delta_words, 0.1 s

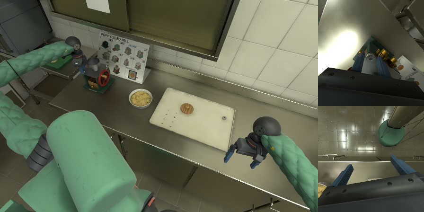R 385 730 277, -15 96 -25, -98 -11 16, 110. L -490 838 954, 0 100 0, -7 0 100, 35. Base. Camera 999, 4 79 62, 100 -5 0

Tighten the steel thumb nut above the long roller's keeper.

R right 0 L down 1 ccw 24 B500500500
